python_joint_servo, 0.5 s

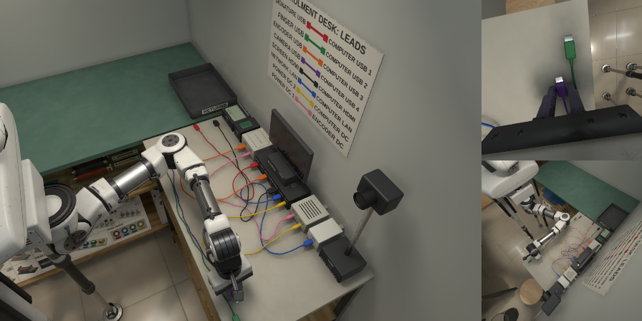R joints -25 92 86 119 -92 -82 -9, 588 -282 14, 1 -17 -98, -100 -7 0, 23. Torso joints 540. Base. Camera 444 -601 976, 30 59 -75, 89 -45 1
arm.servo_j([-0.431, 1.609, 1.502, 2.085, -1.611, -1.438, -0.158])
arm.gripper.move(0.023)
torso.move(0.540)
base.move(0.000, 0.000, 0.000)

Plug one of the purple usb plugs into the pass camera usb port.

arm.servo_j([-0.432, 1.622, 1.511, 2.085, -1.618, -1.424, -0.161])
arm.gripper.move(0.000)
